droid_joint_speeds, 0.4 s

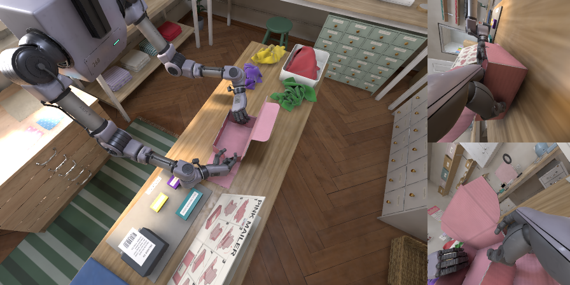R joints 16 2 69 86 -46 -5, 594 -69 863, 12 98 -16, 99 -13 -1, 22, tips 20 22 124, 23 73 125, 5 44 73, -11 40 65, -27 38 58. L joints 22 5 77 55 -74 -114, 602 164 836, 59 -18 -79, 16 98 -10, 18, tips 15 -34 123, 22 -68 125, 5 -65 125, -12 -62 121, -31 -62 109. Torso joints 498. Base. Camera 680 -464 1669, -19 46 -87, 94 35 -2

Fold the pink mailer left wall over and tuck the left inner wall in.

[0.00, 0.00, 0.00, 0.00, 0.00, 0.00, 0.70, 0.000, 0.000, 0.000, 0.000, 0.000, 0.000, 0.000, 0.000, 0.000, 0.000, 0.000, 0.000, 0.000, 0.000, 0.000, 0.00, 0.00, -0.01, 0.00, 0.00, -0.01, 0.98, 0.002, -0.002, 0.000, 0.000, 0.000, 0.000, 0.000, 0.003, -0.001, 0.000, 0.000, 0.000, 0.001, 0.003, 0.000, 0.000, 0.000, 0.000, 0.000]
